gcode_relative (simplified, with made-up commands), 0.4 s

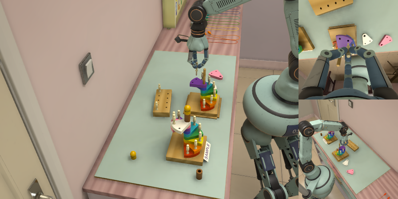R -272 -376 219, 0 0 -100, -31 95 0, 6, tips 0 -10 146, 10 5 146, -9 5 146. Base. Camera 797 -948 978, -75 23 -62, 35 94 -7

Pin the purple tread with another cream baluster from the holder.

G91 G1 X0.1 Y0.4 Z-20.4 A0.0 B0.0 C0.0 S0.0
